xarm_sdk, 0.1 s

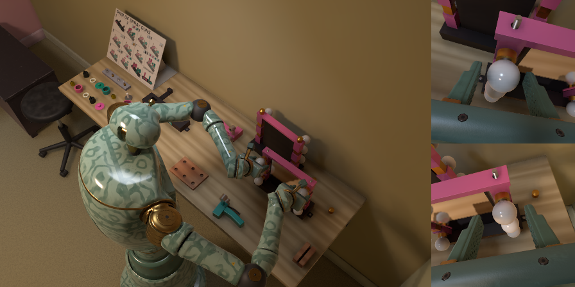R 591 -225 252, 68 29 -67, 39 -92 0, 56. L 528 -14 209, 69 29 -67, 39 -92 0, 56. Base. Camera 26 -815 1641, 21 55 -81, 92 -40 -3
right.set_servo_cartesian([590.6, -225.4, 251.8, -179.6, -47.9, 22.4])
right.set_gripper_position(432)
left.set_servo_cartesian([528.0, -13.7, 209.1, 180.0, -48.2, 23.0])
left.set_gripper_position(432)
base.move(0.0, 0.0, 0.0)

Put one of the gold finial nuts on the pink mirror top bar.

right.set_servo_cartesian([590.4, -225.3, 261.6, -179.7, -47.9, 22.6])
left.set_servo_cartesian([517.1, -18.6, 221.5, 179.9, -48.2, 23.1])
base.move(0.3, 0.1, 0.0)
